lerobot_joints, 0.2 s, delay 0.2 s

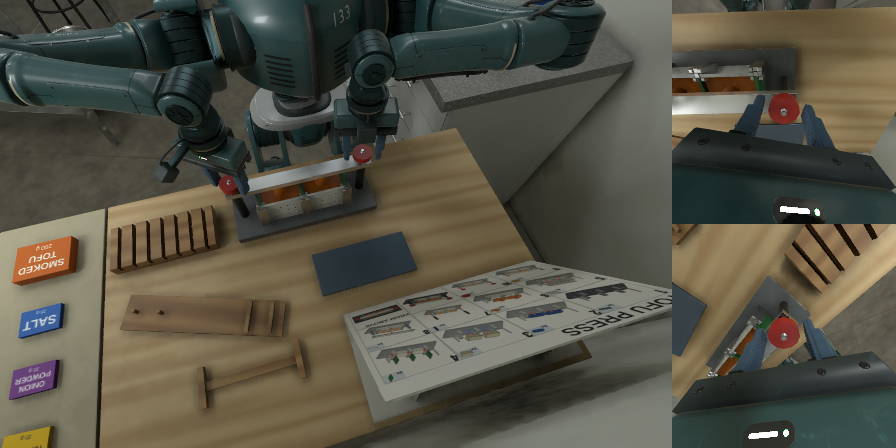R joints 132 60 -116 138 -68 84 108, 293 -213 141, 0 -1 -100, -59 -81 0, 52. L joints 107 28 -88 127 -73 89 -95, 294 57 143, 1 1 -100, 25 97 1, 52. Torso joints 394. Base. Camera 692 -110 669, -44 12 -89, 28 96 -1
{"right_j1.pos": 132.5, "right_j2.pos": 60.4, "right_j3.pos": -116.3, "right_j4.pos": 138.0, "right_j5.pos": -68.4, "right_j6.pos": 83.7, "right_j7.pos": 107.6, "right_grip.pos": 47, "left_j1.pos": 107.0, "left_j2.pos": 27.5, "left_j3.pos": -88.4, "left_j4.pos": 126.9, "left_j5.pos": -72.8, "left_j6.pos": 89.0, "left_j7.pos": -95.3, "left_grip.pos": 48, "t1.pos": 393.8, "forward.pos": 0.0, "left.pos": 0.0, "turn_left.pos": 0.0}

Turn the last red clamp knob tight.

{"right_j1.pos": 134.2, "right_j2.pos": 60.6, "right_j3.pos": -114.5, "right_j4.pos": 136.9, "right_j5.pos": -65.4, "right_j6.pos": 85.9, "right_j7.pos": 106.7, "right_grip.pos": 47, "left_j1.pos": 108.4, "left_j2.pos": 27.8, "left_j3.pos": -86.5, "left_j4.pos": 126.0, "left_j5.pos": -70.3, "left_j6.pos": 90.5, "left_j7.pos": -95.9, "left_grip.pos": 48, "t1.pos": 393.8, "forward.pos": -0.1, "left.pos": -0.1, "turn_left.pos": 0.0}
